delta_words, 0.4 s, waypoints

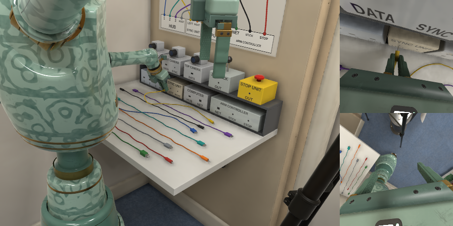R 86 160 575, 0 100 0, 10 0 -99, 110. L -4 555 1468, 37 86 34, 69 -1 -73, 11. Base. Camera 611, 2 43 90, 100 -4 0

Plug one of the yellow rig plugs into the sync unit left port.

R right 0 L right 10 away 9 close 11 B500500500
